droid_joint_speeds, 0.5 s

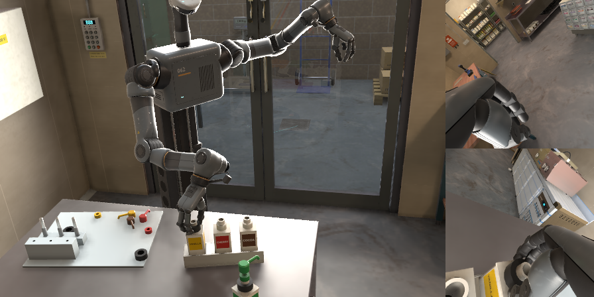R joints 21 17 -15 84 -15 -102 91, 584 -330 1021, 1 1 -100, 21 -98 0, 35, tips 12 21 123, 26 72 124, 6 73 125, -13 42 57. L joints -25 81 54 118 74 -91 37, 427 539 1379, 0 0 -100, -90 -44 0, 5, tips 17 -36 124, 24 -57 125, 6 -57 125, -13 -40 67. Torso joints 856. Base. Camera 1709 -929 1906, -75 49 -43, 57 82 -7

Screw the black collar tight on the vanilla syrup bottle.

[0.11, -0.06, 0.03, -0.15, -0.02, -0.14, 0.26, 0.79, 0.006, 0.002, 0.000, 0.002, 0.002, 0.002, 0.000, 0.000, 0.000, 0.000, 0.002, 0.000, 0.00, 0.00, 0.00, -0.01, 0.00, 0.00, 0.00, 0.95, 0.000, 0.000, 0.000, 0.000, 0.000, 0.000, 0.000, 0.000, 0.000, 0.000, 0.000, 0.000, 0.000, 0.000, 0.000, 0.000]
